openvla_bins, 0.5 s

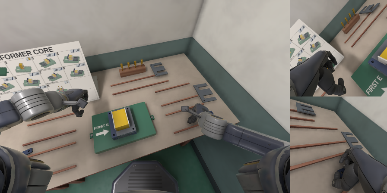R 241 103 652, -16 45 88, 49 -74 47, 16, tips 17 25 106, 17 69 108, 6 44 75, -10 40 66, -21 39 60. L -270 46 551, 1 57 82, 0 82 -57, 27, tips 16 -18 107, 16 -77 108, 6 -44 74, -10 -40 66, -21 -39 60. Base. Head 0 55. Camera 592, 0 -57 -82

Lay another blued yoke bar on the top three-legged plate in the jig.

156 125 129 128 128 128 43 128 128 128 128 128 128 128 128 128 128 128 128 128 128 128 128 128 128 128 128 128 73 128 128 128 128 128 128 128 128 128 128 128 128 128 128 128 128 128 128 128 128
